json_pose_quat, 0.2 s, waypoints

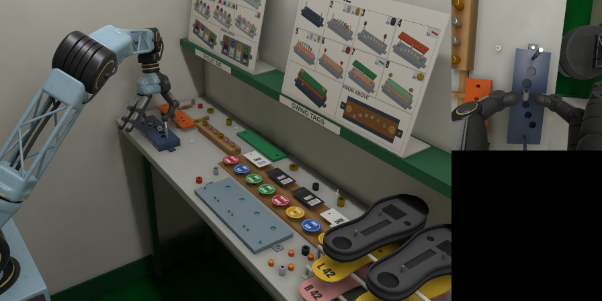R 706 287 56, -6 -25 -97, -100 0 6, 26, tips 0 -26 158, 30 124 158, 0 23 160, -30 125 157. Base. Camera 68 -1015 783, 50 70 -51, 81 -58 -1
{"arm": {"position": [0.706, 0.287, 0.056], "rotation": [0.110, 0.703, -0.699, 0.068], "gripper": 0.026, "thumb": [0.000, -0.026, 0.158], "index": [0.030, 0.124, 0.158], "middle": [0.000, 0.023, 0.160], "ring": [-0.030, 0.125, 0.157]}, "base": [0.000, 0.000, 0.000]}

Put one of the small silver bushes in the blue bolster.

{"arm": {"position": [0.707, 0.287, 0.054], "rotation": [0.109, 0.703, -0.699, 0.067], "thumb": [0.000, -0.026, 0.157], "index": [0.030, 0.125, 0.157], "ring": [-0.030, 0.124, 0.157]}}
